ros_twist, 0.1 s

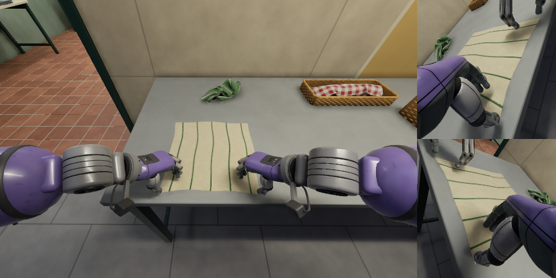R 389 -122 32, 2 2 -100, 76 65 3, 49, tips 15 15 124, 21 79 125, 4 79 125, -13 80 122. L 393 117 33, 3 -3 -100, -75 66 -4, 50, tips 15 -14 124, 21 -79 125, 4 -80 125, -13 -81 122. Base. Head 0 49. Camera 179 0 461, 66 0 -75, 0 -100 0

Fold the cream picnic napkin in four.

right_twist: {linear: {x: -0.007, y: 0.000, z: -0.033}, angular: {x: 0.00, y: 0.00, z: 0.00}}
right_gripper: {position: 0.049}
right_thumb: {thumb_x: 0.000, thumb_y: 0.000, thumb_z: 0.000}
right_index: {index_x: 0.000, index_y: 0.000, index_z: 0.000}
right_middle: {middle_x: 0.000, middle_y: 0.000, middle_z: 0.000}
right_ring: {ring_x: 0.000, ring_y: 0.000, ring_z: 0.000}
left_twist: {linear: {x: -0.001, y: 0.000, z: -0.035}, angular: {x: 0.00, y: 0.00, z: 0.00}}
left_gripper: {position: 0.050}
left_thumb: {thumb_x: 0.000, thumb_y: 0.000, thumb_z: 0.000}
left_index: {index_x: 0.000, index_y: 0.000, index_z: 0.000}
left_middle: {middle_x: 0.000, middle_y: 0.000, middle_z: 0.000}
left_ring: {ring_x: 0.000, ring_y: 0.000, ring_z: 0.000}
cmd_vel: {linear: {x: 0.000, y: 0.000}, angular: {z: 0.00}}
head: {pan: 0.00, tilt: 0.00}
